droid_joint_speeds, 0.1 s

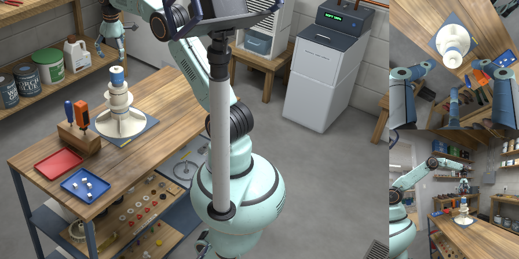R joints 24 39 55 2 82 -114, 568 -249 1139, -1 1 -100, 0 100 1, 77, tips 0 -48 146, 40 23 146, -40 23 146. Torso joints 311. Base. Camera -331 1098 2045, 29 -72 -63, -92 -40 3

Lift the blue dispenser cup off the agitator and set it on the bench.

[0.02, 0.10, -0.06, 0.00, -0.04, -0.02, 0.44, 0.000, 0.000, 0.000, 0.000, 0.000, 0.000, 0.000, 0.000, 0.000, 0.000, 0.000, 0.000, 0.00]
